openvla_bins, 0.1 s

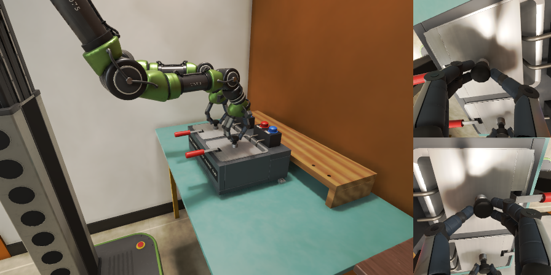R 114 -4 870, -7 92 38, -91 10 -41, 26, tips 0 -22 145, 12 22 146, -12 20 147. L 46 -81 1039, -7 90 43, 100 8 0, 25, tips 0 21 145, 12 -20 146, -12 -22 147. Base. Camera 1321, -3 -90 -43

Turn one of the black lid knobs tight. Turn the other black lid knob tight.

128 128 128 129 156 142 20 128 128 128 128 128 128 128 128 128 128 128 128 129 156 141 18 128 128 128 128 128 128 128 128 128 128 128 128
